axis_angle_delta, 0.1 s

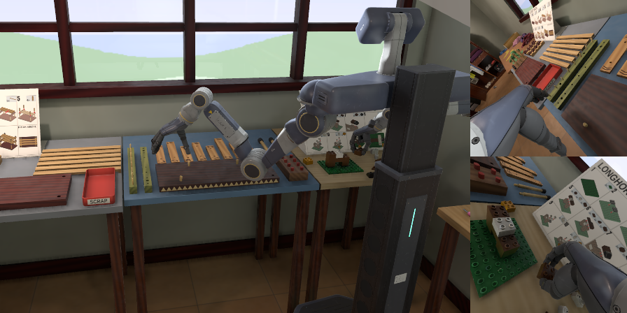R 443 -272 49, -1 -1 -100, 93 37 -1, 25, tips 15 28 124, 24 68 125, 6 68 125, -10 42 57, -22 41 51. L 433 580 167, 0 0 -100, -50 -87 0, 96, tips 15 12 123, 21 -106 124, 4 -106 125, -13 -107 122, -28 -104 102. Base. Camera -1062 970 804, 85 -36 -39, -38 -92 3

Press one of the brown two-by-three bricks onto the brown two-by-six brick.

right position: -1.1 3.7 1.7; rotation: 0.03 -0.04 -1.00 11.9; gripper: 1.1; thumb: 0.4 3.5 -1.6; index: -0.2 -1.9 -0.6; middle: -0.1 -1.8 -0.7; ring: -0.1 0.1 -0.1; little: 0.0 0.0 0.0
left position: 0.0 0.0 0.0; rotation: -1.00 -0.04 0.00 0.1
base: 0.0 0.0 0.0
